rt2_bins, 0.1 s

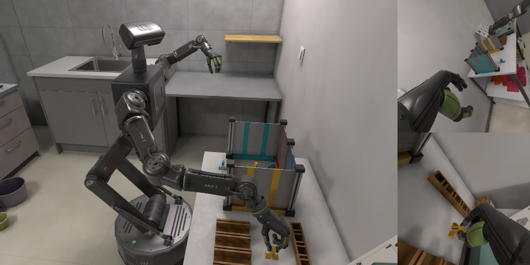R 603 -573 65, -2 -34 -94, 100 -6 0, 0, tips 15 35 124, 16 57 125, 6 44 72, -10 40 63, -21 39 57. L 342 424 337, 22 -26 -94, -60 72 -35, 44, tips 15 -17 124, 23 -76 125, 6 -76 125, -10 -40 66, -21 -39 60. Base. Camera 427 -1115 793, -10 86 -50, 99 12 0

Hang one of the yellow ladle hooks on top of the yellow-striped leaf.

0 126 134 136 128 129 141 255 128 128 128 128 128 128 128 128 127 128 128 128 128 128 127 128 128 128 128 128 128 136 128 128 128 128 128 128 128 128 128 128 128 128 128 128 128 128 128 128
